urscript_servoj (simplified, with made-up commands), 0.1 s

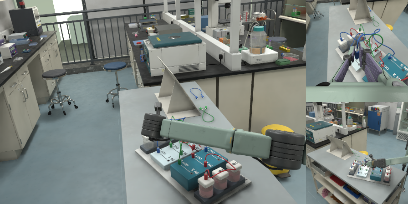R joints -18 112 105 56 7 73 79, 816 -309 205, -22 -83 -52, -97 25 0, 11. Torso joints 618. Base. Camera 939 646 750, -9 -91 -41, -99 13 -8
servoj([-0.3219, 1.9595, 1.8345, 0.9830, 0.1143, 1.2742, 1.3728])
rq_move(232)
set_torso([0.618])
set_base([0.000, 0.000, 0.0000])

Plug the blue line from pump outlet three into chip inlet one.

servoj([-0.3365, 1.9334, 1.8594, 1.0726, 0.1124, 1.1867, 1.4054])
rq_move(236)
set_base([0.000, 0.000, 0.0002])
